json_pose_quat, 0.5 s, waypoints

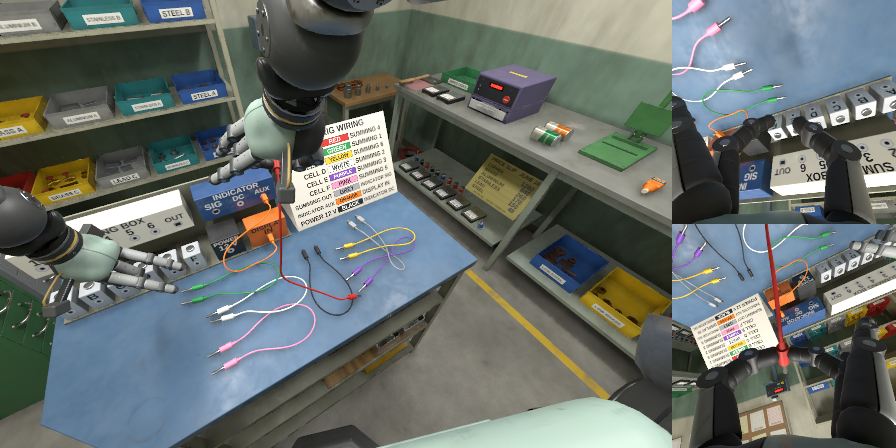R 490 12 1280, 52 23 -82, -7 97 22, 7, tips 0 -14 129, 23 86 142, 0 11 131, -23 77 146. L 488 341 1054, 21 -4 -98, 17 99 -1, 20, tips 0 19 144, 23 -103 129, 0 -18 146, -23 -102 129. Base. Camera 133 -14 1515, 68 -13 -72, -19 -98 0
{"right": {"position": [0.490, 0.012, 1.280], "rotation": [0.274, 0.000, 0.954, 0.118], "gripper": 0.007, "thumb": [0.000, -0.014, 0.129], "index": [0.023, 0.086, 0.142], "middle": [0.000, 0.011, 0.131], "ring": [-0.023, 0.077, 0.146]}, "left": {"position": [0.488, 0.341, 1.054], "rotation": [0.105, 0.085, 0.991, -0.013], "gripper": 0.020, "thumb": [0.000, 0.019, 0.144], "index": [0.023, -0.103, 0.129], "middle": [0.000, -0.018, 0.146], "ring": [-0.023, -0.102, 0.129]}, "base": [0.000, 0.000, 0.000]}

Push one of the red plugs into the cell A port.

{"right": {"position": [0.490, 0.009, 1.280], "rotation": [0.274, 0.000, 0.954, 0.119], "gripper": 0.000, "thumb": [0.000, -0.006, 0.124], "index": [0.023, 0.089, 0.140], "middle": [0.000, -0.002, 0.123], "ring": [-0.023, 0.078, 0.145]}, "left": {"position": [0.488, 0.338, 1.055], "rotation": [0.104, 0.085, 0.991, -0.012], "thumb": [0.000, 0.020, 0.145], "ring": [-0.023, -0.103, 0.130]}, "base": [-0.015, 0.044, 0.046]}
